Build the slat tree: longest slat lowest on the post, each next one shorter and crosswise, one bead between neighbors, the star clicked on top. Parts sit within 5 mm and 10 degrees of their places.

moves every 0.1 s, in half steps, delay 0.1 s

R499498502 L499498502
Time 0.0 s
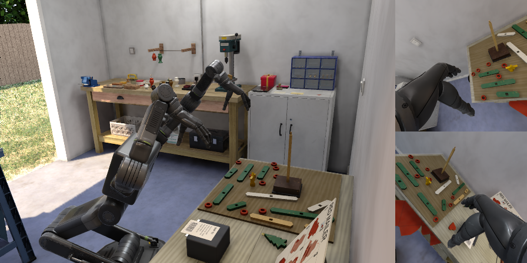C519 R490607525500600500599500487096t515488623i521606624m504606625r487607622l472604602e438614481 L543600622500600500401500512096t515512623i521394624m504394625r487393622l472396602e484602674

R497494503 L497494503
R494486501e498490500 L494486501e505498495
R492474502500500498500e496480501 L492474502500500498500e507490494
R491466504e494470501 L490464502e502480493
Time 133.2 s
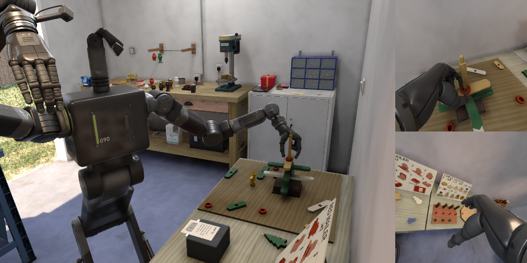C519 R422532400500600500560500420096t515488623i521606624m504606625r487607622l472604602e352539418 L596638561481587454408500539025t516481624i515425626m506456566r490458558l478460553e510622595

L494490545m500500505r500500502l500500502
L479498552497500501500m500501504r500500502l500500502
L467506556
L458516561497502501500r500500502
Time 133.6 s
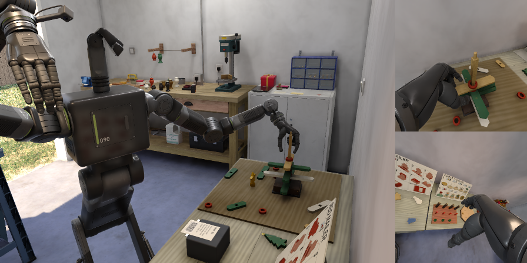C519 R422532400500600500560500420096t515488623i521606624m504606625r487607622l472604602e352539418 L595636569480586453408500539027t516482624i515425626m506456573r490459562l478460557e510620598

L456532563497504501500r500500502l501500501
L457546559497504501500
L458560555497504501500l501500501
L462568552497504501500r500501501l500501501
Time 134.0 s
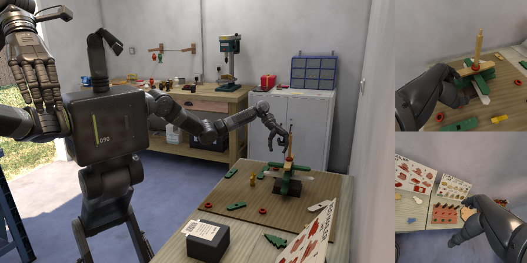C519 R422532401500600500560500420096t515488623i521606624m504606625r487607622l472604602e352539418 L586643582479585452409500541027t516482624i515425626m506457574r490459565l479460559e503624602

L468574548499504502500
L472574543499504502500
L475572538497504501500
L479566533497504501500
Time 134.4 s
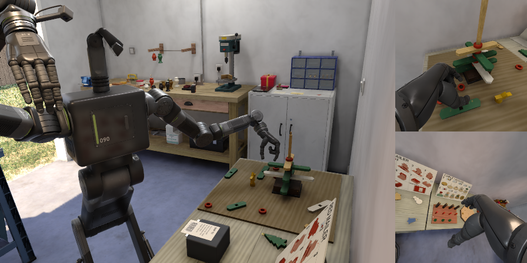C519 R422532401500600500560500420096t515488623i521606624m504606625r487607622l472604602e352539418 L579658593476584451410500543027t516482624i515425626m506457574r490460566l478461560e498627604

L485556524
L489542517500502500500
L493522508
L497506501
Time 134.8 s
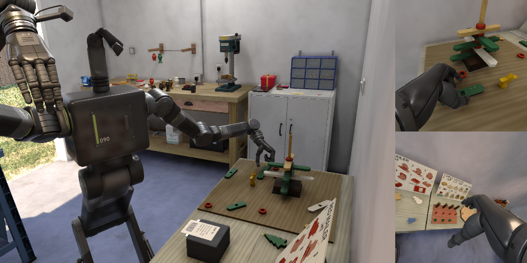C519 R422532401500600500560500420096t515488623i521606624m504606625r487607622l472604602e352539418 L576670599475583450411500545027t516482624i515425626m506457574r490460566l478461560e498626604

hold
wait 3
L501496498
hold
hold
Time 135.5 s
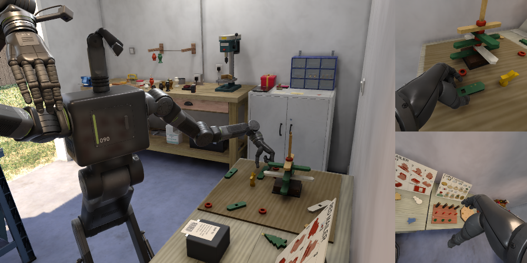C519 R422532401500600500560500420096t515488623i521606624m504606625r487607622l472604602e352539418 L576671599475583450411500545027t516482624i515425626m506457574r490460566l478461560e498626604

hold
L499510497t500495500i500506500
L499522497
L498526499i499506500
L500520500502498501500t499496500i499507500
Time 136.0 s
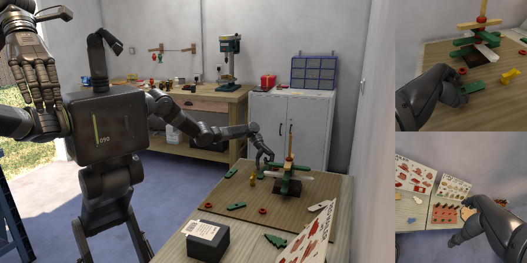C519 R422532401500600500560500420096t515488623i521606624m504606625r487607622l472604602e352539418 L576674599475583450411500545020t516479624i515429626m506457574r490460566l478461560e499626604

L500512500t500496500i500507500
L499506497500500500500t500496500i501507500
Lt500496500i501508499
Lt500497499i501506498
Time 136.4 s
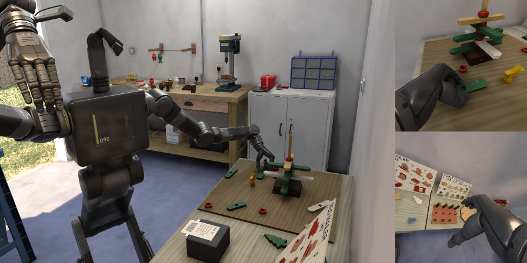C519 R422532401500600500560500420096t515488623i521606624m504606625r487607622l472604602e352539418 L576677599475583450410500545014t515475625i515435626m506457574r490460566l478461560e499626603

Lt500490498i501511497m500500498r500500498l501499498
Lt501483495i502516494m500500497r500500497
L499494497t501482495i502517494m500500497l501499497
L498488499t501481495i503518494m500500497r500500497
